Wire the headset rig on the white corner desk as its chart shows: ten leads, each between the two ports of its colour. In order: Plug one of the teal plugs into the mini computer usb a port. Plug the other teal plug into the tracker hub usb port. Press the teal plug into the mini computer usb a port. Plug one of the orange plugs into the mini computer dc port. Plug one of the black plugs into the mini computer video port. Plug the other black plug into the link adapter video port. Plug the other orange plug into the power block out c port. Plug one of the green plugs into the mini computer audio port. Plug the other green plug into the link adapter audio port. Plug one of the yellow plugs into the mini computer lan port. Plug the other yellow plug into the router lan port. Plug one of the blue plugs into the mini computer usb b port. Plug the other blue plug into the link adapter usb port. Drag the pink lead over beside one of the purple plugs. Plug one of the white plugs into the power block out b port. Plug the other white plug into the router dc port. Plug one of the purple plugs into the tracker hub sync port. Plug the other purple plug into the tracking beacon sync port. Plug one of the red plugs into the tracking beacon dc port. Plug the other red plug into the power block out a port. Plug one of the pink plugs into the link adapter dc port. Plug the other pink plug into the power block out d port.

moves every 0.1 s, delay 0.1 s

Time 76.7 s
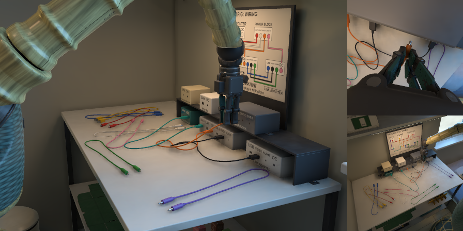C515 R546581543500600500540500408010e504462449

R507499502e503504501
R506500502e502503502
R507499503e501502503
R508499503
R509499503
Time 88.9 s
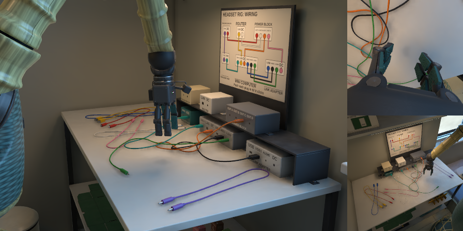C515 R488587534505600499467501406066e465432466

R452500474500518502500
R453502474500518501500e465484504
R453507474500519501500
R458515477500520502500
R466524482500520502500
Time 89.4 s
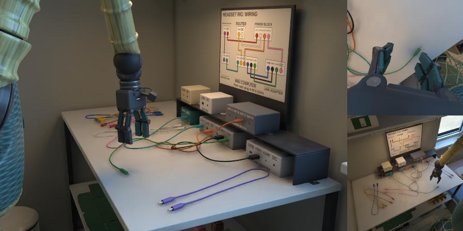C515 R464590519503600498436501423066e445424471

R478528488501517501500
R490526494501512501500
R497517498500507501500
R499508500
hold
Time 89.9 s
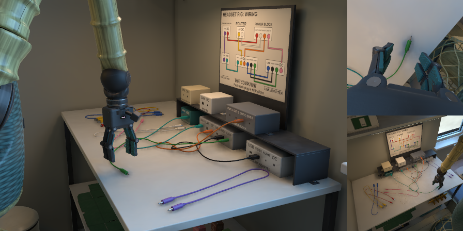C515 R458601516501600498422500437066e443429483

hold
hold
R501510498500501500460
R501520496500501500460
R501523497500501500460
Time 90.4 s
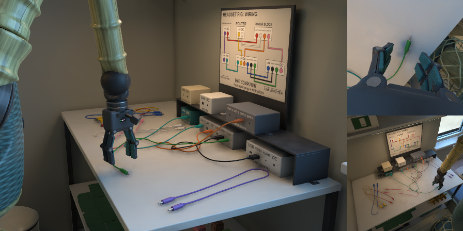C515 R458605515501600498422500438052e444431487

R500519498500500500472
R500512498
R500507499
R500504500
R499502501
